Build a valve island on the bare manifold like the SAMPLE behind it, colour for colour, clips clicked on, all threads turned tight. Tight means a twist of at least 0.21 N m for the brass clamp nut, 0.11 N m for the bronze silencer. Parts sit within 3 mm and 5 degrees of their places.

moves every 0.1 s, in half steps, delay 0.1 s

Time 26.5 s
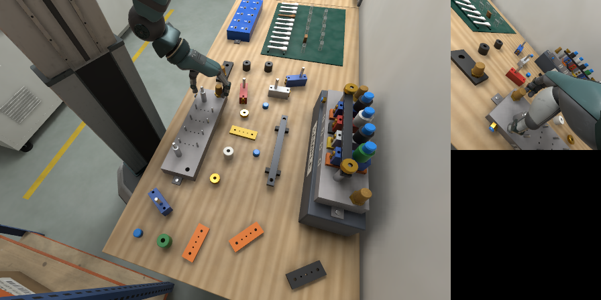C559 R487618374500600500599500489073t515501625i521589626m504590625e493484370

R498498542500484500500i500503500
R478500528
R460500512
R463500491500504500500
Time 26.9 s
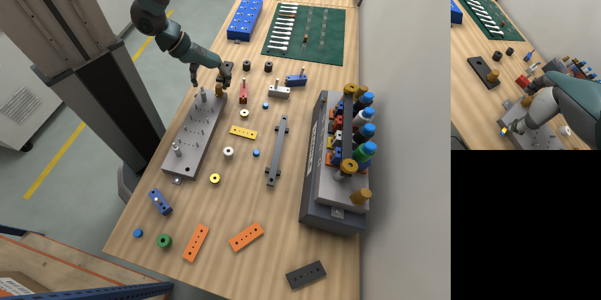C559 R483617380500600500600500496077t515501625i521592626m504595626e494486376

R475500473500512500500
R483500459500516500500m498490500
R486500452500518500500m497485500
R500500459500516502500i496493500m498484500
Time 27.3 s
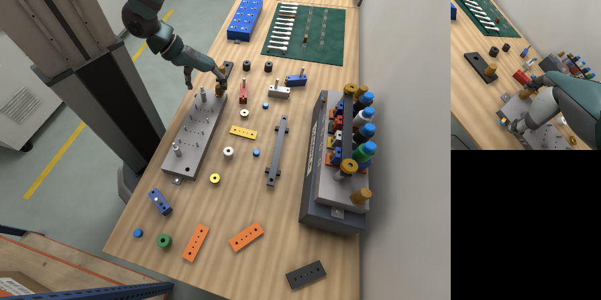C559 R481618373501600500599499487081t515501625i524603624m504591625e493487369

R529500474500508502500i495486502m499494500
R539500500500498500500i497487501m500501500
R532500529500488500500i499497500m500504500
R513498542500484500500i500501500
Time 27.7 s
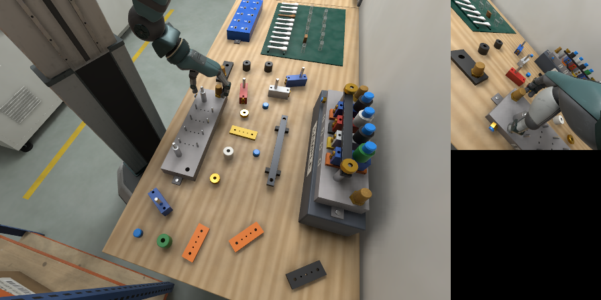C559 R487618374500600500599500489073t515501625i520588625m504590625e493484370

R498498542500484500500i501503500
R478500528500490498500
R460500512
R461500491500504500500
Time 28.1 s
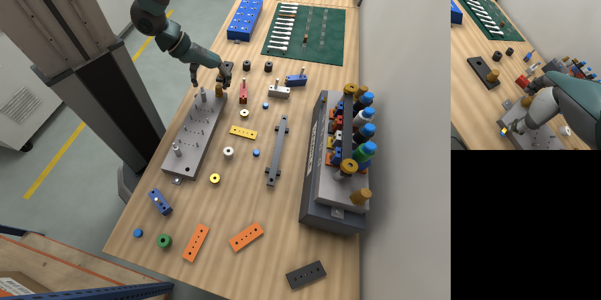C559 R482617380501600500600499496078t515501625i521591625m504599625e494486376

R474500471500512502500m501497500
R485500458500518502500m499489501
R486500452500520502500m498484501
R502500458i496495501m499484501
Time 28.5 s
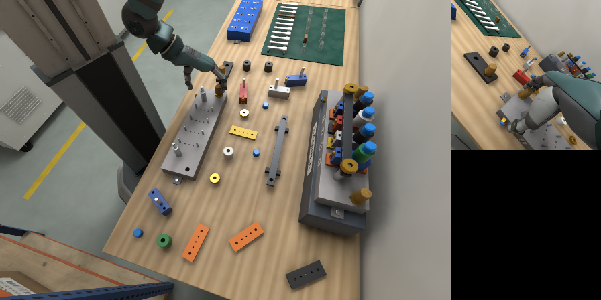C559 R481618374500600500599500487081t515501625i526604623m504591625e493487369

R528500472i494486502m500494500
R539500500500498500500i496487502m500502500
R530500530500490500500i498496500m500504500
R513498542500484498500i500501500m500504500
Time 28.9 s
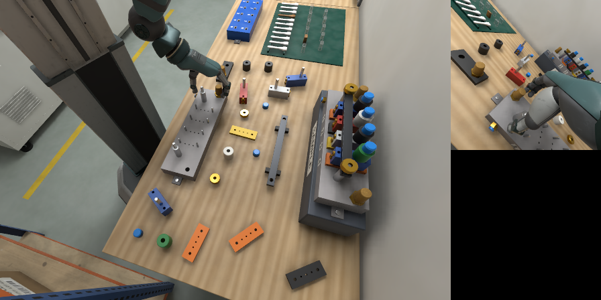C559 R487618374500600500599500489073t515501625i520589626m504590625e493484370

R498498542500484498500i501503500
R478500528500490500500
R460500512
R461500491500504500500
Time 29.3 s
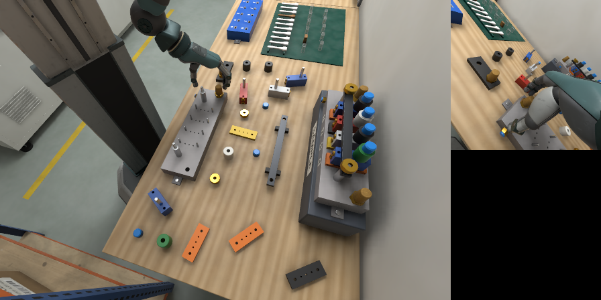C559 R482617380501600500600499496079t515501625i521591626m505599625e494486376

R476502471500512500500
R485500458500518500500m498489500
R486500452500520502500m497484501
R500500459m498485500
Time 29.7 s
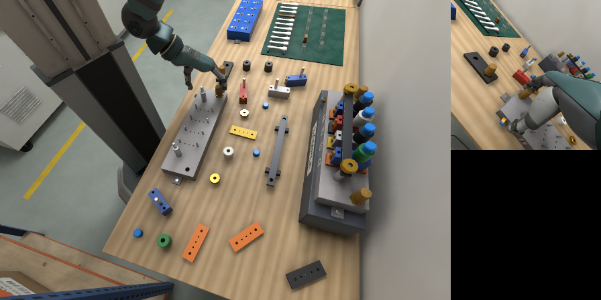C559 R481618375501600500599499488081t515501625i531601624m504593625e493488369

R530500472i491488502m500495500
R538500495500500500500i493485502m500502500
R531498525500490500500i497494500m501504500
R512498540500486500500i499501500
